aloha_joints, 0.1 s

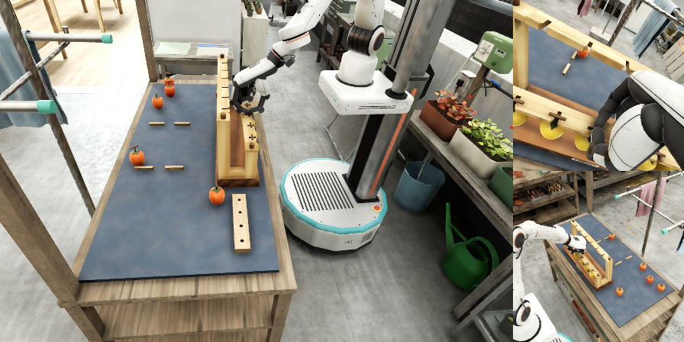R joints -35 16 117 -61 29 86, 577 299 954, 1 14 -99, 98 -19 -1, 0, tips 25 55 154, 27 75 157, 9 64 89, -15 61 80, -31 59 72. Torso joints 541. Base. Camera 715 1221 1484, -15 -75 -64, -99 15 6
[-0.611, 0.274, 2.042, -1.068, 0.508, 1.509, 0.00, 0.025, 0.055, 0.154, 0.027, 0.075, 0.157, 0.009, 0.064, 0.089, -0.015, 0.061, 0.080, -0.031, 0.059, 0.072, 0.541, 0.000, 0.000, 0.000]

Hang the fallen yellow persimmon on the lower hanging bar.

[-0.611, 0.274, 2.042, -1.069, 0.508, 1.509, 0.00, 0.025, 0.053, 0.154, 0.027, 0.077, 0.157, 0.009, 0.064, 0.089, -0.015, 0.061, 0.080, -0.030, 0.059, 0.072, 0.541, 0.000, 0.000, 0.000]
